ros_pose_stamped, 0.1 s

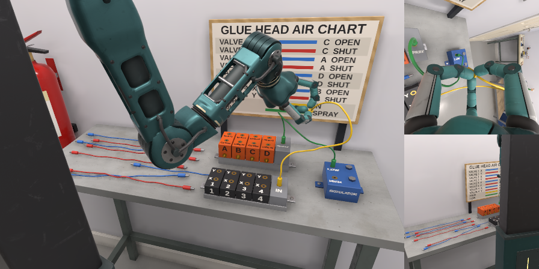R 491 -228 227, 50 -60 -63, -40 -80 45, 7, tips 0 -5 132, 12 7 136, -14 8 138. Base. Camera -194 -362 534, 72 50 -48, 54 -84 -5
pose: {position: {x: 0.4914, y: -0.2278, z: 0.2274}, orientation: {x: 0.894, y: -0.120, z: 0.318, w: 0.293}}
gripper: {position: 0.0069}
thumb: {thumb_x: 0.0000, thumb_y: -0.0052, thumb_z: 0.1320}
index: {index_x: 0.0123, index_y: 0.0071, index_z: 0.1361}
middle: {middle_x: -0.0137, middle_y: 0.0079, middle_z: 0.1376}
base: {forward: 0.0000, left: 0.0000, turn_left: 0.000}

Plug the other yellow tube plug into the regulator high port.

pose: {position: {x: 0.4947, y: -0.2743, z: 0.1922}, orientation: {x: 0.894, y: -0.132, z: 0.242, w: 0.353}}
gripper: {position: 0.0000}
thumb: {thumb_x: 0.0000, thumb_y: -0.0052, thumb_z: 0.1321}
index: {index_x: 0.0020, index_y: 0.0015, index_z: 0.1289}
middle: {middle_x: -0.0023, middle_y: 0.0017, middle_z: 0.1287}
